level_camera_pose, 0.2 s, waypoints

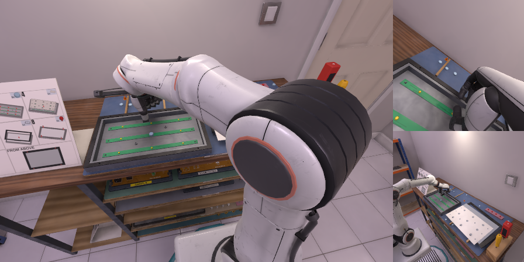R -210 479 557, 0 100 3, -19 -3 98, 7, tips 24 46 155, 25 88 156, 9 62 105, -14 58 93, -30 55 84. Base. Head -11 46. Camera 538, 0 72 70, 100 0 0
R448620389500600503481497598007t500500500i500500500m500500500r500500500l500500500 B500500500 E500500

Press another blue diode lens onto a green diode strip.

R443619401499600504481496598007l500501500
